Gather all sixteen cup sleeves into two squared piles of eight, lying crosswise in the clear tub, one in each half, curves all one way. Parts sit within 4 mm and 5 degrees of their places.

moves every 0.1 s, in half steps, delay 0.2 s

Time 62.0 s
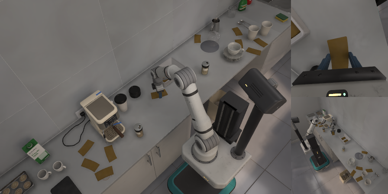C553 R488855527501600498515498401058e525746463

R511500630502566500500
R511500628502566498500
R511498626502564498500
R511498616502558500500
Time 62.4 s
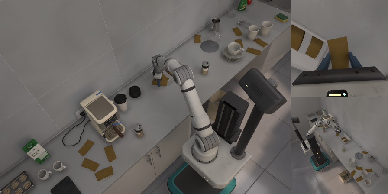C553 R490855554500600499467499406058e524760479

R508500602502550500500
R505500581500540500500
R503500559500530500500
R504500537502518500500
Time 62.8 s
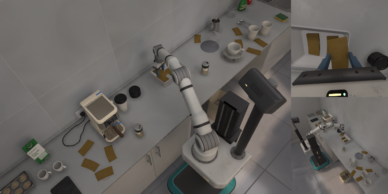C553 R492854577500600499432499426058e523781493

R502500520502510500500
hold
hold
R500500500
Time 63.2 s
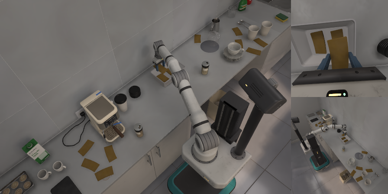C553 R493854584499600499424499436058e523790497

hold
R502504498
R511522489
R523544478500498498500
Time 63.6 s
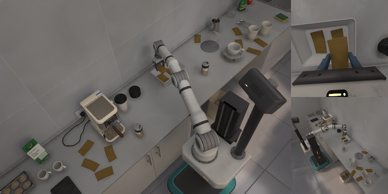C553 R493854584499600499424499435058e523789497

R527576475
R522598480502498500500
R511592489
R505566495
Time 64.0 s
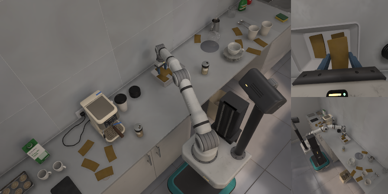C553 R497866580500600499424500435058e525785495

R500538498
R500522500
hold
hold
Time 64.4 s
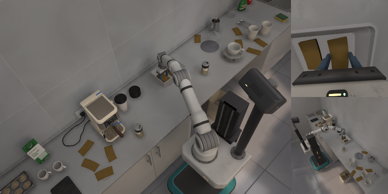C553 R498879580500600500425500434058e525788497

hold
hold
R496500498
hold
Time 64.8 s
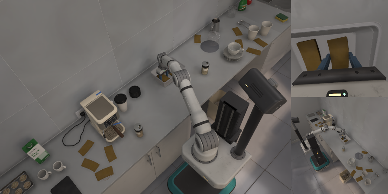C553 R498879580500600500425500434058e525788497

R496500498
R498500500498500500510
R500500500498500500507
hold
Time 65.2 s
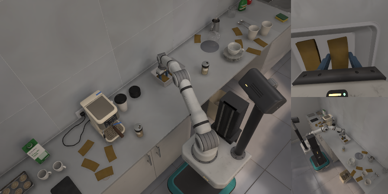C553 R498879579500600500425500434058e524788497

hold
R500496498500500500509
R500472500
R500444498
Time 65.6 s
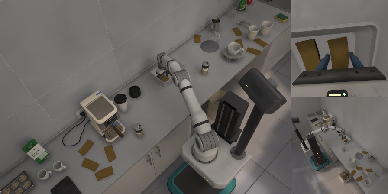C553 R498879579500600499425500434065e525788497

R499416488502490500500
R500404470500476500500
R491410437500460500500
R481432405500450500500
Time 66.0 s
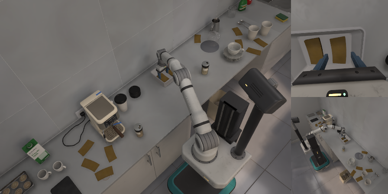C553 R498864576500600500430500428074e526778492

R471452384500444498500
R466466377498444498500
R464478375498444500500
R465484373498444500500
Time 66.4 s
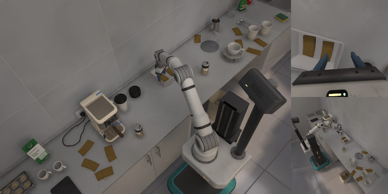C553 R493853554501600501462501407074e525756475

R463486373498444500500
R463488373498444500500
R463490373498446500500
R463492373498446500500
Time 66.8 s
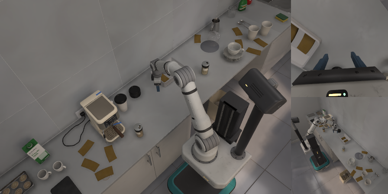C553 R485850527501600501503501400074e525743458

R461492373498446502500
R461494373498446502500
R460494375500446500500
R458494374500446500500
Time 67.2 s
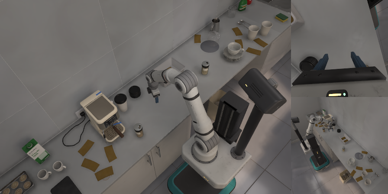C553 R478848501500600501541500409074e526735442

R456494374498446500500
R458496374498446500500
R456498374498446500500
R452498376498446500500
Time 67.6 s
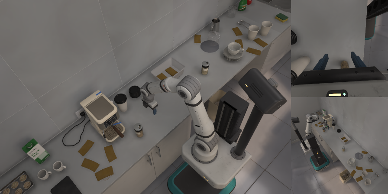C553 R470847474501600501573500432074e527730429

R450500377498446500500
R446504379498446502500
R440508380498446502500
R433512385498446500500
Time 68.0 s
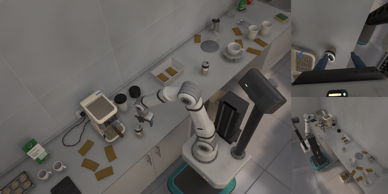C553 R460847448500600501594500465074e526729419

R420516394498448500500
R410522405498452500500
R397528419498456500500
R387534436498460502500
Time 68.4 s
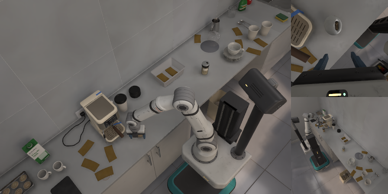C553 R445850425500600501600500502074e515732414

R379540454498464502500
R377544465498466502500
R380552480500468502500
R388556493500472502500
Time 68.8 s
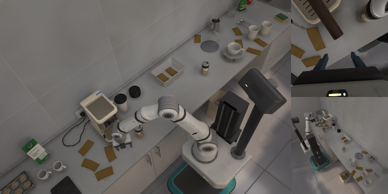C553 R421858414500600500596499530074e495743410

R411550500500478500500
R437538503500486502500
R462522502500492502500
R477512503500496502500
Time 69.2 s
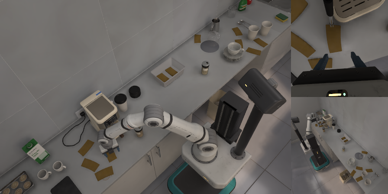C553 R403867413500600501589499545074e480757410

hold
hold
R500500500
hold
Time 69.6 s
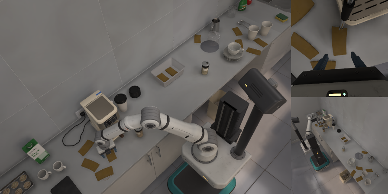C553 R400869413500600501588500547074e478759410

R500504500
R500522498498500500500
R502542496
R500552498
R500548498
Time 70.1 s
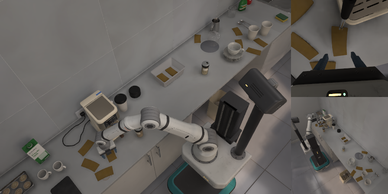C553 R400874413500600500588500547074e476761410

R502538498
R500526500500500500460
R500516500500500500460
R500510500500500500460
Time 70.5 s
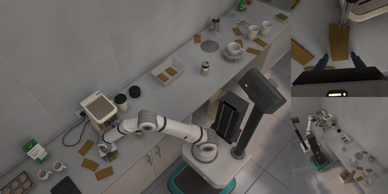C553 R400882413500600500588500547074e473765410

R500504500500500500460
R502504500500500500460
R500504500500500500490
R500504500500500500490
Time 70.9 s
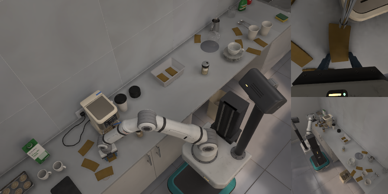C553 R400883413500600500588500547059e472766410

R500504500500500500490
hold
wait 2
R508486485
R514468465
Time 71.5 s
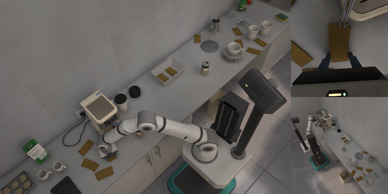C553 R400883413500600500588500547059e472766410

R520450452
R522440450
R516418468
R514394487
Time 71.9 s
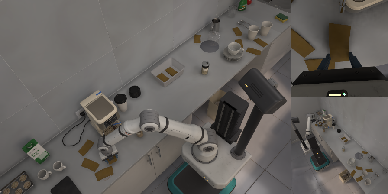C553 R404874404499600500588500547059e478759406

R526380503498496498500
R541380513498492498500
R553388526500488500500
R563398544500488500500
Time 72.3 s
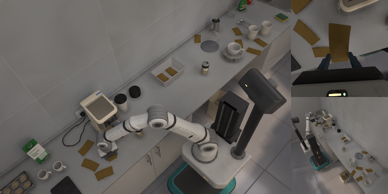C553 R409850403500600499587500549059e491747406

R571416563500488498500
R578436578500490498500
R582458590500492498500
R583474596500494500500
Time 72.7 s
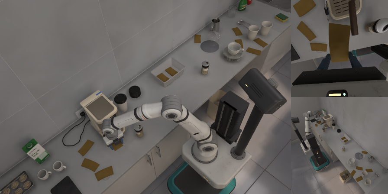C553 R423832416500600499583501556059e508735411

R581488602502496500500
R578498606502496498500
R574506609
R567510613500498498500
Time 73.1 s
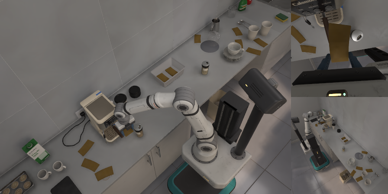C553 R440829437499600499580501559059e522730416

R563512616
R561514618502498500500
R559516618502496500500
R558518620
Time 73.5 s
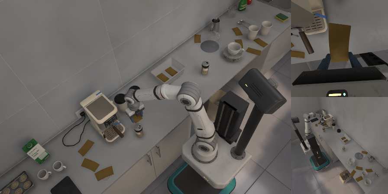C553 R454831460500600499580501560059e527729422

R554520621
R554520621502498498500
R552520621
R552522621502498500500
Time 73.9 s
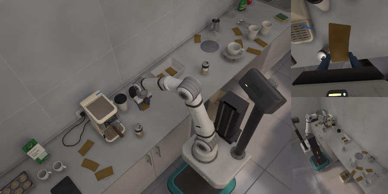C553 R465834485500600499579501562059e527731432

R552524621502498500500
R552524621
R552524623502498500500
R552524623
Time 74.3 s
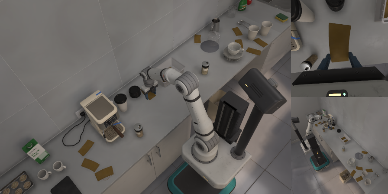C553 R476838510500600499578501563059e525736445

R552526621502498500500
R550528621502496498500
R550532621
R550536621500496500500
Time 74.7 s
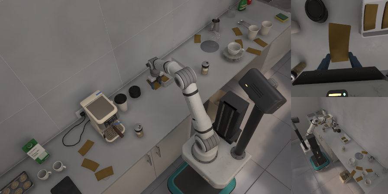C553 R486843535500600499576501565059e525744461

R551540617500496500500
R551548613502496500500
R548560604502494500500
R544574592502492500500
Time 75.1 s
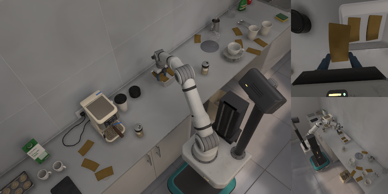C553 R496851559500600499575501567059e527759479

R531592562502490500500
R519602530502490498500
R507588509
R502566502
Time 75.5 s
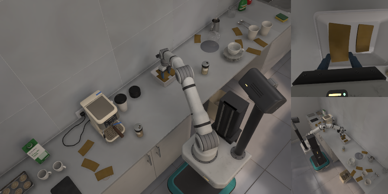C553 R503869573500600499570501571059e528774491

R500540500
R500522500
R500510500
hold
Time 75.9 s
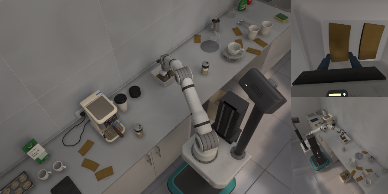C553 R503878573501600500570500572059e527779493

R500500500
hold
hold
R500498500500500502500
hold
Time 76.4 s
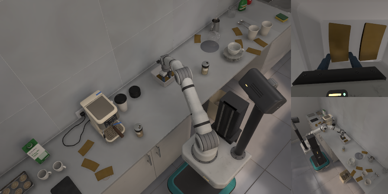C553 R503879573500600500570500572059e527779493

R502498498
R500498498500498500510
R500498500500498500506
hold
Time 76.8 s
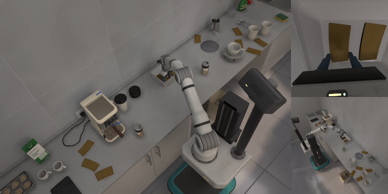C553 R504879573500600500569501572059e528779493

hold
R500496500500500500509
R500472500
R500444498500502500500
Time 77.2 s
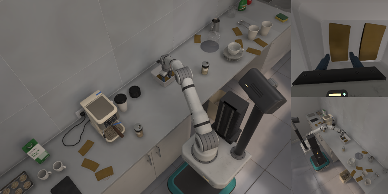C553 R504878573500600500569501572065e528779493

R498412484500506500500
R492396465500510500500
R480404433500516500500
R469426408500522500500
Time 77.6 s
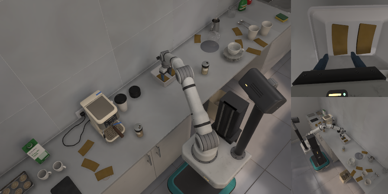C553 R503862570499600500572501570074e529769487

R463448389500524500500
R460462380498526500500
R458474376498526500500
R456482376498526500500
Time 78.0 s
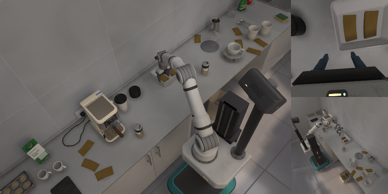C553 R496850548499600501583500556074e528750470

R454488374498524500500
R454490374498524500500
R456494374500526500500
R456494374500526500500
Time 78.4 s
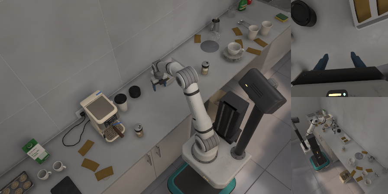C553 R487847522499600500591500541074e527739453

R454496376498526500500
R452496376498526500500
R452498376498526500500
R452498374498524500500
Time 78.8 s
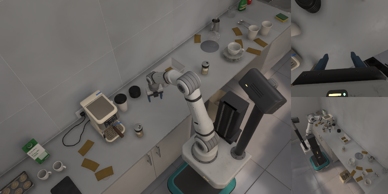C553 R478846495500600501597500522074e528733438

R452500376498524500500
R452502378498526502500
R450504377500528502500
R450506377500528500500
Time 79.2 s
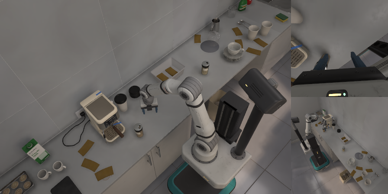C553 R468846469500600501600500504074e528729426

R446508377498528500500
R444512379498528500500
R439516382498530502500
R435520386498532502500
